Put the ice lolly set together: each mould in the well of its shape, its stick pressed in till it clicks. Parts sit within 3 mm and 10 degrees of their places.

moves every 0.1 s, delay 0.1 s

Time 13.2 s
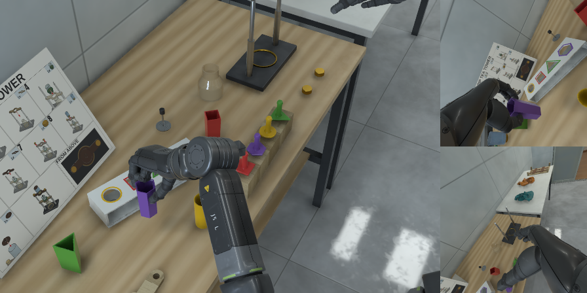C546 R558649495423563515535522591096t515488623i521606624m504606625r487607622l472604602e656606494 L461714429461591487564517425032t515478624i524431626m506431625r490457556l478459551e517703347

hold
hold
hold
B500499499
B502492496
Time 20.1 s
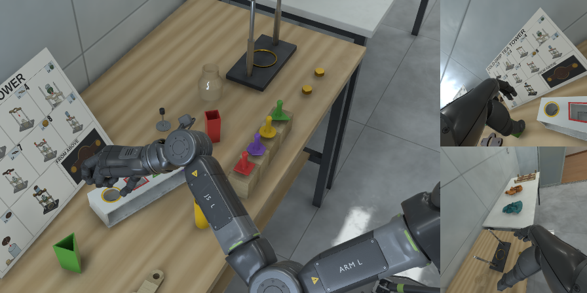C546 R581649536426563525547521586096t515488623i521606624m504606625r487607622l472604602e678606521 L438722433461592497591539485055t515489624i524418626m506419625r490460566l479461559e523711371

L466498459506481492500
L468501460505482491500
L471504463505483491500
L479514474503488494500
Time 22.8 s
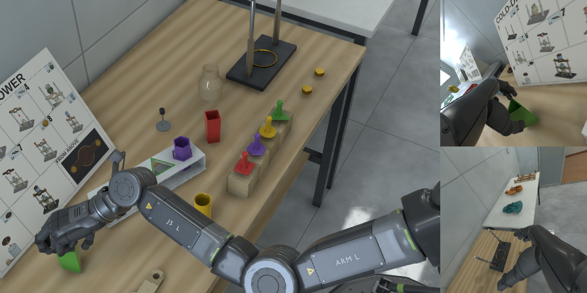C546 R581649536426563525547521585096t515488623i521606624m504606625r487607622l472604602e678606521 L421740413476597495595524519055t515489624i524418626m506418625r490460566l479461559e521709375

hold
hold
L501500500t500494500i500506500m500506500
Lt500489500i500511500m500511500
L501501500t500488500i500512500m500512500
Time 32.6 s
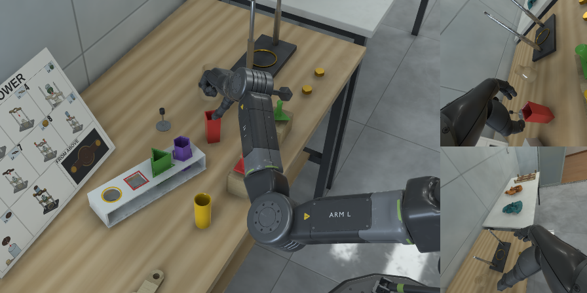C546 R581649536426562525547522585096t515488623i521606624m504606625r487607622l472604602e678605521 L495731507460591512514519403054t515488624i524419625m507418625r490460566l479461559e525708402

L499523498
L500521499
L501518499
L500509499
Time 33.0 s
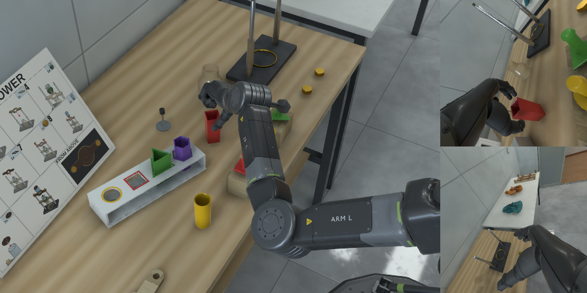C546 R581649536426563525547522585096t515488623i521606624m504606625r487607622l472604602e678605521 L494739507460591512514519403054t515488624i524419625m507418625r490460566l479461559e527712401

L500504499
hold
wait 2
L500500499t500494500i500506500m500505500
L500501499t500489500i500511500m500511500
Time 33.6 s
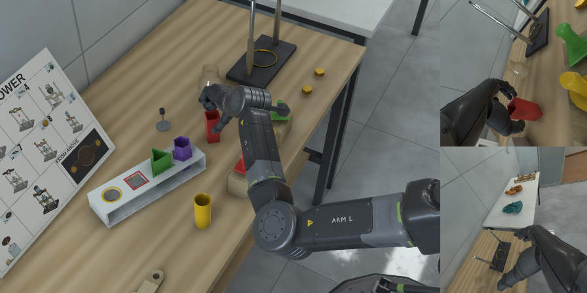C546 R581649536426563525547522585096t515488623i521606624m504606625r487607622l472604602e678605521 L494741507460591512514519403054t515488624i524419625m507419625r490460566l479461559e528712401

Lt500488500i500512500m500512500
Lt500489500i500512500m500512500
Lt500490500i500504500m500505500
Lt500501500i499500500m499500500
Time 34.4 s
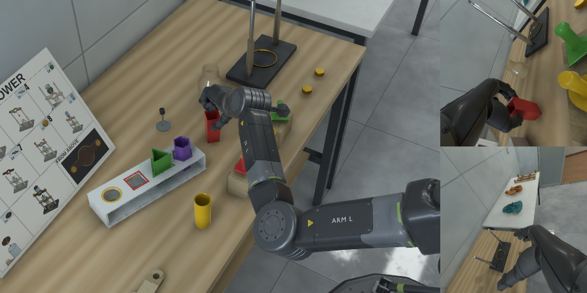C546 R581649536426563525547522585096t515488623i521606624m504606625r487607622l472604602e678605521 L494741507460591512514519403030t515477624i524431625m507431625r490460564l479461558e528712401

L500494499i499508498m499508498r500500497l501499497
L500488499r500500497
L500481499t501484496r500500497l500500498
L500477499r500500497l500500498
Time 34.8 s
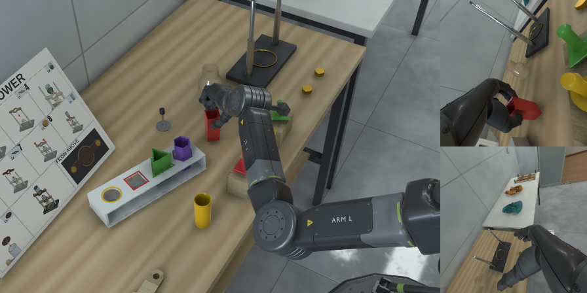C546 R581649536426563525547522585096t515488623i521606624m504606625r487607622l472604602e678605521 L494739507460591512514519403030t515476624i523432625m506432625r491460561l479460555e527711401

L500476499
L500478499
L500486499t500484496r499499498l500499498
L500492499
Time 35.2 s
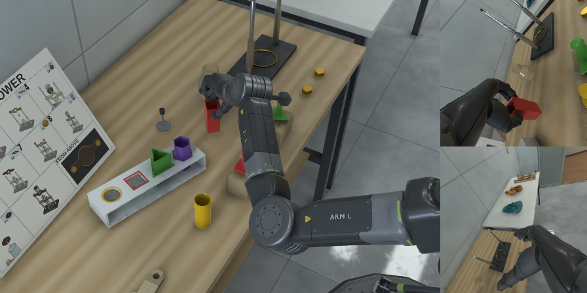C546 R581649536426563525547522585096t515488623i521606624m504606625r487607622l472604602e678605521 L494731507460591512514519403029t515476624i523432625m506432625r491460559l479460553e525708402

hold
hold
Lr500498499l500499499
L498493496501499500500e496496497
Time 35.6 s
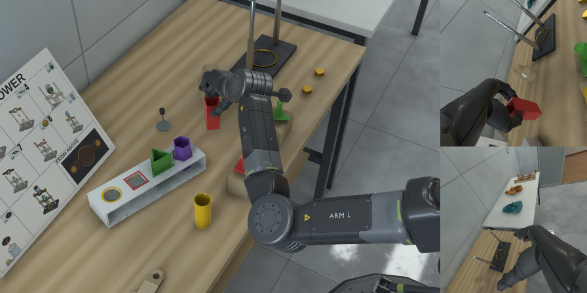C546 R581649536426563525547522585096t515488623i521606624m504606625r487607622l472604602e678605521 L494730507460591512514519403029t515476624i523432625m506432625r490459557l478459551e525708402

L493483491501498500500
L487470485502496500500
L482460480502494499500
L479452477503492499500
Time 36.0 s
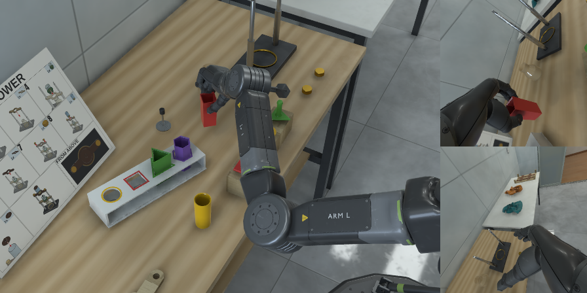C546 R581649536426563525547522585096t515488623i521606624m504606625r487607622l472604602e678605521 L490721503460591512518521404029t515476624i523432625m506432625r490458556l478458551e522705400

L476450474503492499500
L473455471502491500500
L469462466502491500500
L465475462501490500500
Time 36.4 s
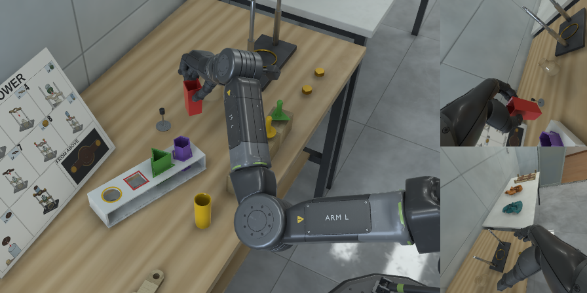C546 R581649536426563525547522585096t515488623i521606624m504606625r487607622l472604602e678606521 L480704493459591510529524407029t515476624i523432625m506432625r490458556l478458551e517698395

L461487458500490499500
L459500458499490499500
L459510458498489500500
L462520461496489500500
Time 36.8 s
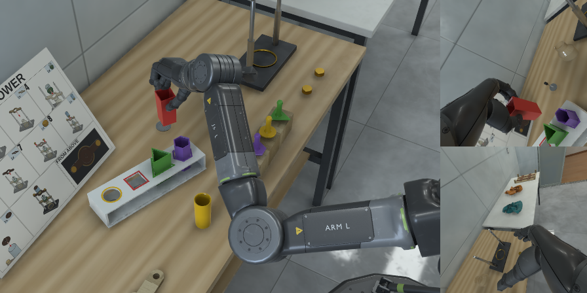C546 R581649536426563525547522586096t515488623i521606624m504606625r487607622l472604602e678606521 L465703477459591504541523412029t515476624i523432625m506432625r490458556l478458551e515697386

L465528463495488499500e500503482
L469535468495489498500
L475542474496490498500
L483541482497493499500
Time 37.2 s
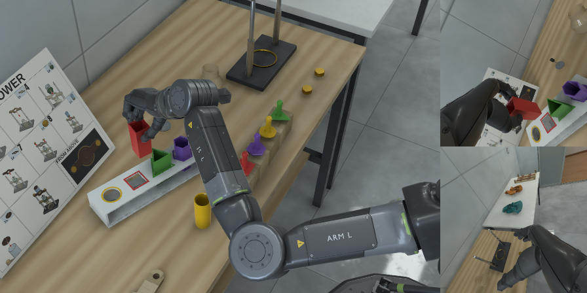C546 R581649536426563525547522585096t515488623i521606624m504606625r487607622l472604602e678606521 L453715465461592493554517418029t515476624i523432625m506432625r490458556l478458551e516699380

L491537490
L496526495499499501500
L500514498
hold
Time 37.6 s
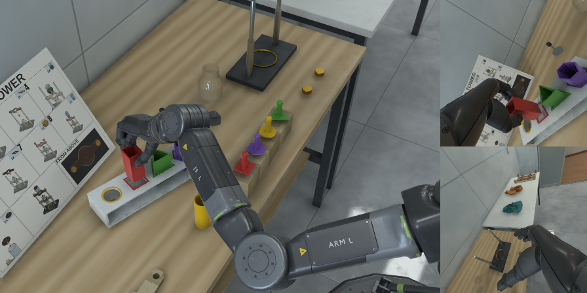C546 R581649536426563525547522585096t515488623i521606624m504606625r487607622l472604602e678606521 L451726462461592490557515419029t515476624i523432625m506432625r490458556l478458551e518703379

hold
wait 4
L500501500
L500504500501499500500
L500508500
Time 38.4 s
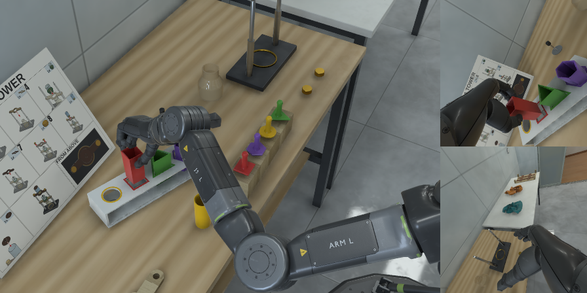C546 R581649536426563525547521585096t515488623i521606624m504606625r487607622l472604602e678606521 L451727462461591490557516419029t515476624i523432625m506432625r490458556l478458551e518703379

L500511499
L500515499
L501520499
L501522500
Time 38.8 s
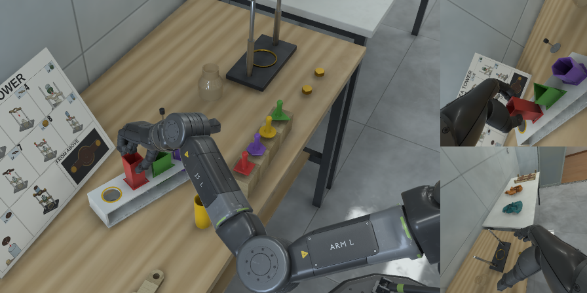C546 R581649536426563525547521585096t515488623i521606624m504606625r487607622l472604602e678606521 L451733462461592491557516420029t515476624i523432625m506432625r490458556l478458551e519706379

L501522500
L500516500
L501510499
L500503500500500500500
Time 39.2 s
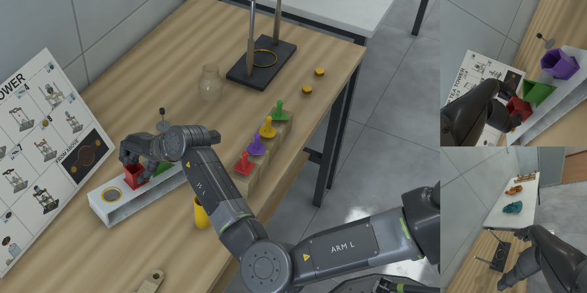C546 R581649536426563525547522585096t515488623i521606624m504606625r487607622l472604602e678606521 L451740462461592491557516420029t515476624i523432625m506432625r490458556l478458551e521708379

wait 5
L500500499
hold
hold
L500501499t500492498i500504499m500504499
Lt501500500i500501500m500501500
Lt500501500i500499500m500499500
L500500499t500501500i500498500m500498500
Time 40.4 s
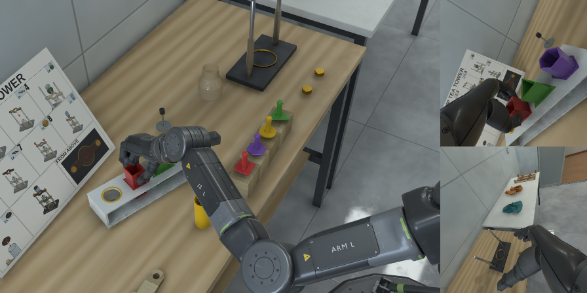C546 R581649536426563525547522585096t515488623i521606624m504606625r487607622l472604602e678606521 L451740462461592490557516420032t514478624i523431625m506431625r490458556l478458551e521708379

L500495499t500502500i500497500m500497500
L500489499t500503500i500497500m500497500
L500484499t500508500i500491500m500491500r500500503l500501503
L502482499t500509500i500490500m500490500r500501504
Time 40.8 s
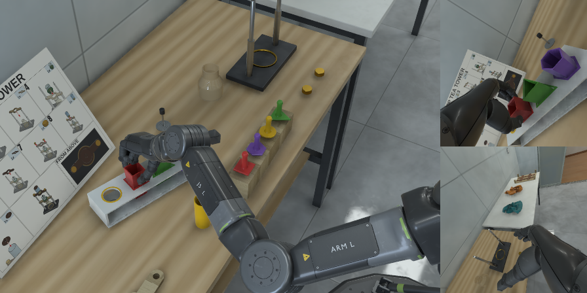C546 R581649536426563525547522585096t515488623i521606624m504606625r487607622l472604602e678606521 L451737462461592490557516420039t514481624i524427625m506426625r490458557l478459551e520707379

L506480497t501507500r500503505l501502506
L511478493r500501505l500501503
L523480486500501500500r500501505e499498477
L535483480501502501500r500499503l500500502e503501467
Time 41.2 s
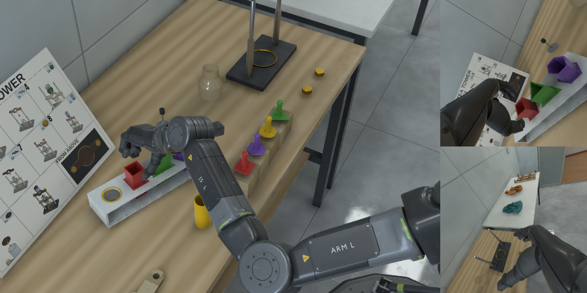C546 R581649536426563525547522585096t515488623i521606624m504606625r487607622l472604602e678606521 L455730460461591491557516420054t515488624i524419625m506418625r490460563l478460556e520706375

L545487475r500500502
L549488473501502501500r500500502
L550489472501502500500l500500502
L550490473501503500500
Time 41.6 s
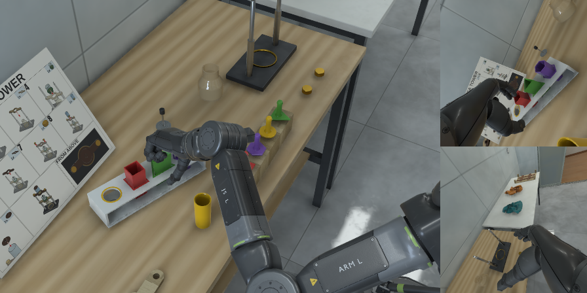C546 R581649536426563525547522586096t515488623i521606624m504606625r487607622l472604602e678605521 L472725450459591493554519418055t515488624i524419625m506418625r490460566l478461558e523708360

L547493474
L543498477500502500500l501500501
L530509483
L516517491500501500500
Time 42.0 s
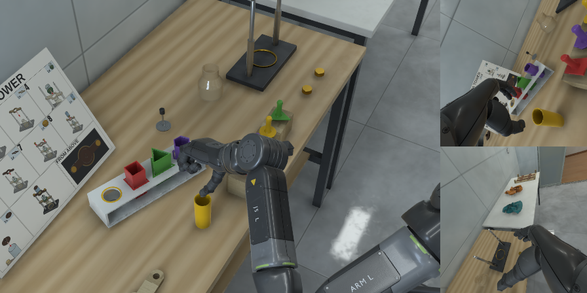C546 R581649536426562525547522586096t515488623i521606624m504606625r487607622l472604602e678605521 L488724441458591495552520417055t515488624i524419625m506418625r490460566l479461559e527709349

L505517497
hold
hold
hold
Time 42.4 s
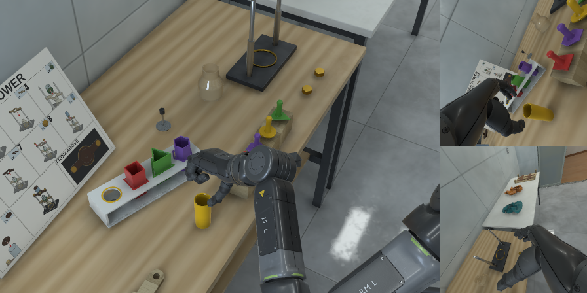C546 R581649536426562525547521586096t515488623i521606624m504606625r487607622l472604602e678605521 L489729441458591495552519417055t515488624i524419625m506418625r490460566l479461559e529710347

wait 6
L500499501
hold
hold
hold
L500508500
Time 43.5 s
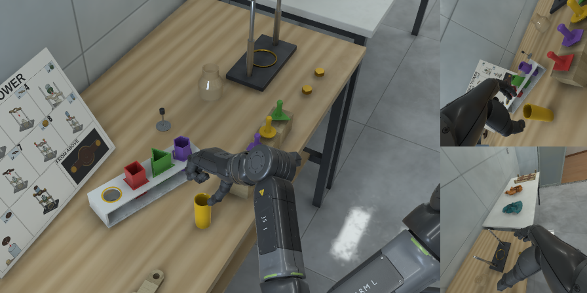C546 R581649536426562525547521586096t515488623i521606624m504606625r487607622l472604602e678605521 L489729441458591495552519417055t515488624i524419625m506418625r490460566l479461559e529710348

L500516500
L500523500
L500523500
L500522500
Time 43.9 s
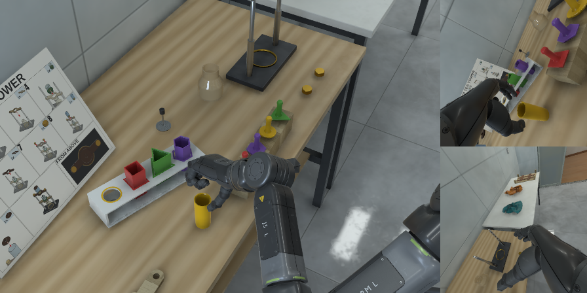C546 R581649536426562525547521586096t515488623i521606624m504606625r487607622l472604602e678605521 L489736441458591495552519417055t515488624i524419625m506418625r490460566l479461559e531713347

L500519500
L500511500
Le499499499
hold
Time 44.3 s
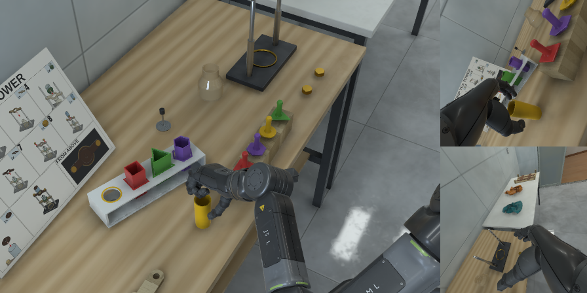C546 R581649536426562525547521586096t515488623i521606624m504606625r487607622l472604602e678606521 L489741441458591495552519417055t515488624i524419625m506418625r490460566l479461559e533714346

hold
hold
L499500500t500494500i500506500m500505500
L499501500t500488500i500511500m500511500
Lt500488500i500512500m500512500
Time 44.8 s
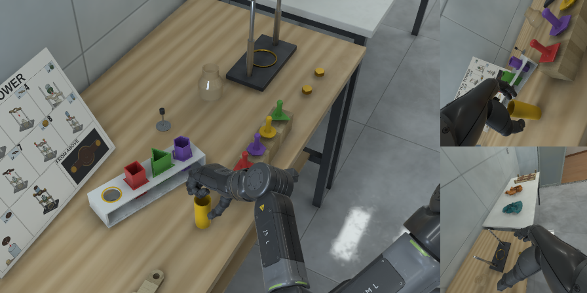C546 R581649536426562525547521586096t515488623i521606624m504606625r487607622l472604602e678606521 L489741441458591495552519417045t515483624i524424625m506423625r490460566l479461559e533714346

Lt500489500i500511500m500512500
Lt500491500i500509500m500505500
Lt500499499i500499500m500501499
Lt501492498i499501499m500503498r500500498l500500499
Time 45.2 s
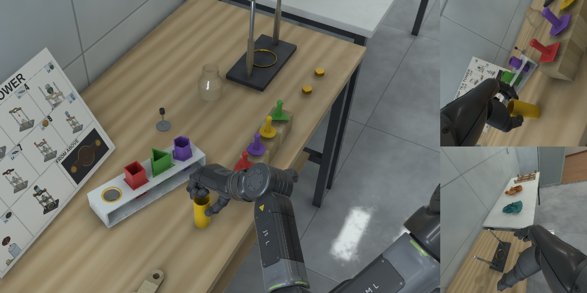C546 R581649536426562525547522586096t515488623i521606624m504606625r487607622l472604602e678606521 L489741441458591495552520417032t515478625i524432626m506430626r490460566l479461559e533714346

Lt502486496i499504498m500507497r500500497l500500497
L500500500t501484496i499507498
L500499500t501484496i499508498m500509497r500500497
L500495500r500500497l501499498
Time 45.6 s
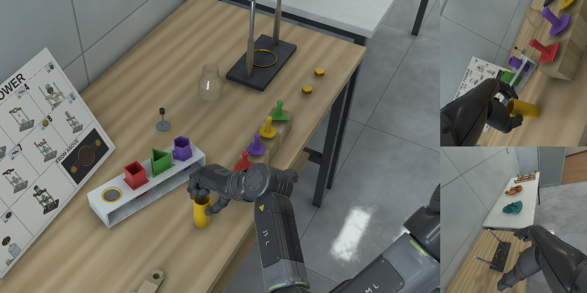C546 R581649536426562525547521586096t515488623i521606624m504606625r487607622l472604602e678606521 L489741441458591495552519417031t516476624i523431625m506430625r490460563l479461557e533714346

L500489500t501487497i499506499m500508498l501499498
L500482500t500490498i500505499m500506499r500500497l501499498
L500477500r500500497l500500498
L500476500l500500498
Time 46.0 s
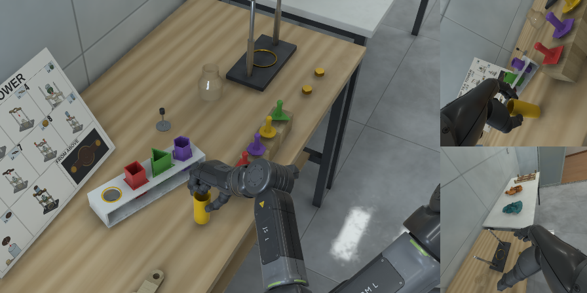C546 R581649536426562525547521586096t515488623i521606624m504606625r487607622l472604602e678606521 L489736441458591495552520417031t515477624i524431625m506430625r490460560l479459554e531712347

L499478500r500499497l500500498
L500485500
Ll500499498
hold
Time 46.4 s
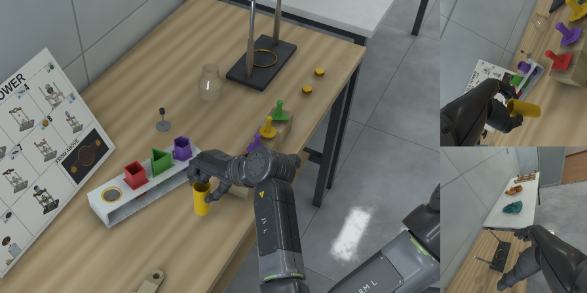C546 R581649536426562525547521586096t515488623i521606624m504606625r487607622l472604602e678606521 L489730441458591495552520417031t515477624i524431625m506430625r490459557l479459552e529710347

Lr499499499
hold
L495494501499501500500
L488483502499502500500t501489498r500498499
L478470504500503500500
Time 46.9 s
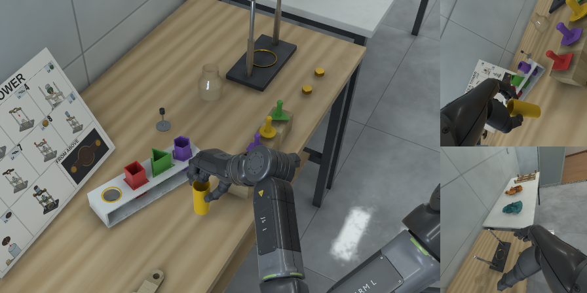C546 R581649536426562525547521586096t515488623i521606624m504606625r487607622l472604602e678606521 L488728441458591495551519416031t515477624i524431625m506430625r490458556l478459551e528709348

L470460505500505500500
L462457507500506500500
L455461508500506499500
L449472510500506499500t500487497m500507498
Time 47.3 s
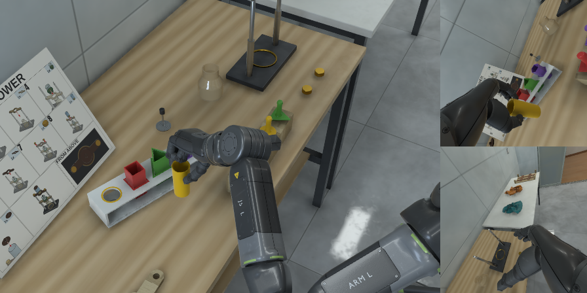C546 R581649536426562525547521585096t515488623i521606624m504606625r487607622l472604602e678606521 L474713444458591498545518413031t516477624i524431625m506430625r490457556l478459551e521702353

L443484510500506500500t501485497i499506499m500508498
L441498511500506500500t501483496i499507499m500509497
L440509511500506500500
L445519510500506500500t501484496
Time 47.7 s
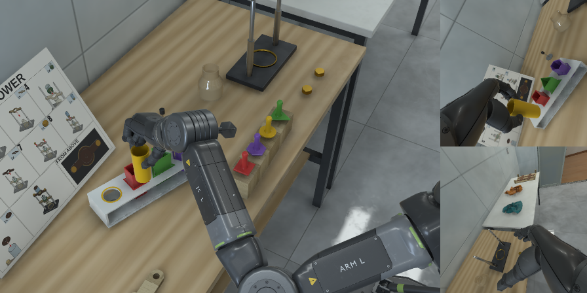C546 R581649536426563525547521585096t515488623i521606624m504606625r487607622l472604602e678606521 L453711448460591500538517409031t516477624i524432625m507430625r490457556l478459551e516697363

L452529509500505500500
L466535506500504501500
L482536503500502501500
L494528500
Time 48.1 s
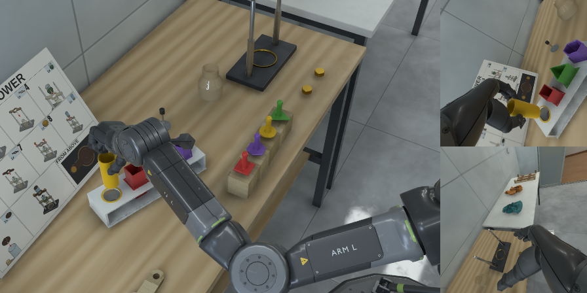C546 R581649536426563525547521585096t515488623i521606624m504606625r487607622l472604602e678606521 L438722451460592502533517407031t516477624i524432625m507430625r490457556l478459551e515697371

L499515500
Lt500489498i499504499m499506498
L501500500
hold
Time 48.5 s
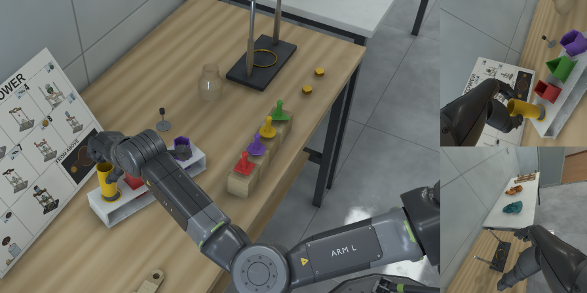C546 R581649536426563525547521586096t515488623i521606624m504606625r487607622l472604602e678606521 L438726451460591503533517407031t516477624i524431625m506430625r490457556l478459551e516699372

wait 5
L501498499
hold
hold
hold
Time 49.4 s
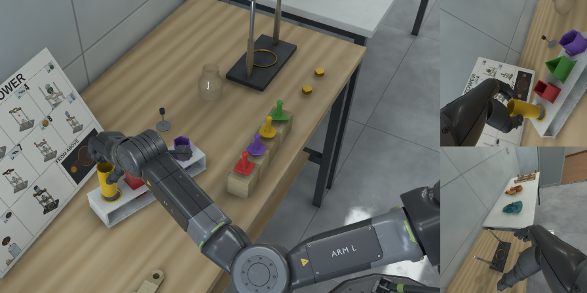C546 R581649536426563525547521585096t515488623i521606624m504606625r487607622l472604602e678606521 L438726451459591502533517407031t516477624i524432625m506431625r490457556l478459551e516699371

L501500499500500499500
L502500499499500498500
L502501500
L501503500
L500509500500500499500
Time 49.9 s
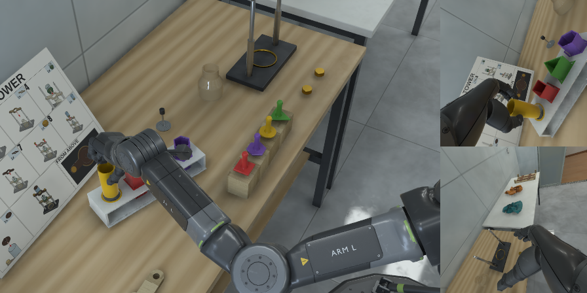C546 R581649536426563525547521585096t515488623i521606624m504606625r487607622l472604602e678606521 L438727451461592502534516407031t516477624i524432625m506431625r490457556l478459551e516699372

L500513499
L501510500
hold
hold
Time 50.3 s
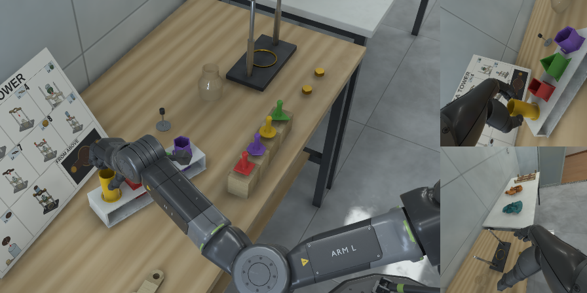C546 R581649536426563525547521585096t515488623i521606624m504606625r487607622l472604602e678606521 L438731451462592502534516407031t516477624i524432625m506431625r490457556l478459551e516700372

hold
L500507499
L500515499
L500521499
L501518500
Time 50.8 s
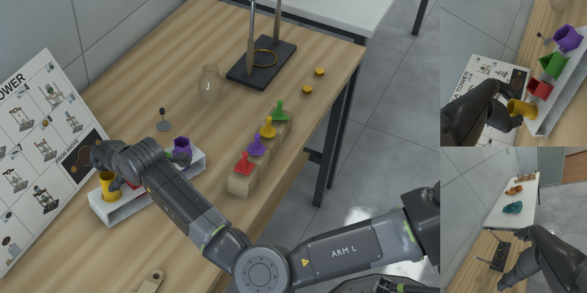C546 R581649536426563525547521585096t515488623i521606624m504606625r487607622l472604602e678606521 L438734451462592502534516407031t516477624i524432625m506431625r490457556l478459551e517702373

L501514500
L501508500
hold
hold
